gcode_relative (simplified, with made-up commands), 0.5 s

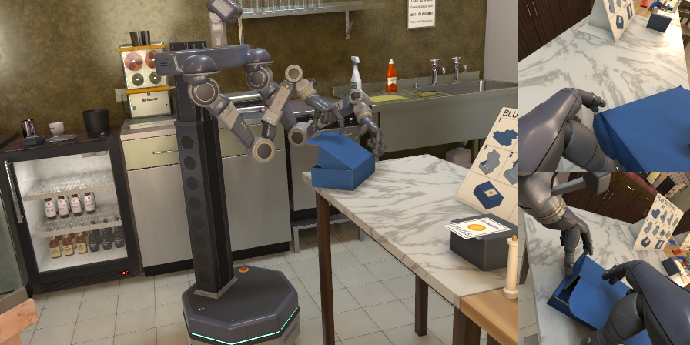R 438 51 989, 2 0 -100, 100 -6 2, 94, tips 15 -8 124, 24 102 125, 6 101 125, -10 40 66, -21 39 60. L 559 105 904, -24 -62 -75, -97 18 17, 94, tips 15 8 124, 24 -102 125, 6 -101 126, -10 -41 66, -21 -39 59. Base. Camera 1030 -1554 1335, -47 84 -28, 88 47 -8

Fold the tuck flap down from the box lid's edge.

T1 G91 G1 X-7.0 Y6.1 Z-20.8 A-0.5 B-3.6 C0.2 S94.9
T2 G91 G1 X-0.3 Y0.1 Z-2.0 A0.0 B0.0 C0.0 S93.9
